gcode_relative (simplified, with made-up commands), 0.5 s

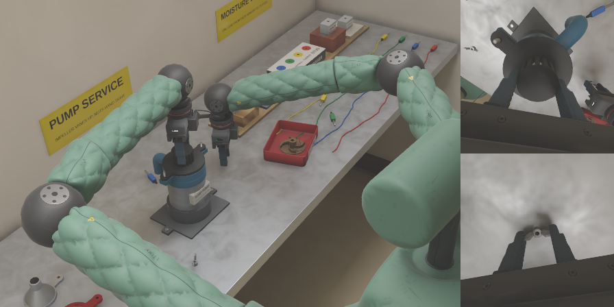R 948 -206 22, 0 0 -100, 71 -70 0, 37. L 837 -5 206, 0 0 -100, 73 -69 0, 55. Camera -331 654 1199, 66 -45 -60, -60 -79 -6

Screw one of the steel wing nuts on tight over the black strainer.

T1 G91 G1 X0.8 Y0.2 Z5.0 A0.0 B0.0 C1.0 S26.9
T2 G91 G1 X-0.5 Y0.4 Z3.5 A0.0 B0.0 C0.0 S78.3
